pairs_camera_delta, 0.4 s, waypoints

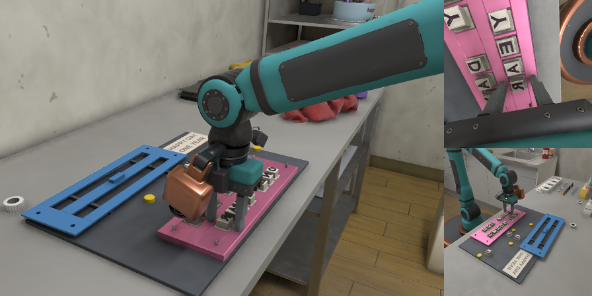R 6 127 713, -4 91 40, 88 22 -42, 45. Camera 437, 4 -92 -40

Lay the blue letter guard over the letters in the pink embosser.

position x=+0 y=-10 z=-4 grip=+9
